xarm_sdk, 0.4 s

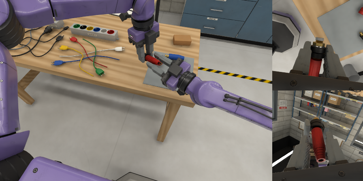R 526 71 193, 47 88 0, -80 43 -42, 33. L 552 107 184, 0 -11 -99, 79 -61 7, 27. Camera 120 20 572, 56 16 -81, 28 -96 0
right.set_servo_cartesian([525.7, 70.6, 193.2, -90.0, 65.3, -28.0])
right.set_gripper_position(296)
left.set_servo_cartesian([552.3, 107.2, 184.3, 175.9, 5.0, 51.6])
left.set_gripper_position(247)

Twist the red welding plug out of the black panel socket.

right.set_servo_cartesian([519.4, 74.3, 190.5, 89.2, 66.7, 127.3])
left.set_servo_cartesian([552.0, 107.4, 184.7, 175.9, 5.0, 51.6])
left.set_gripper_position(0)
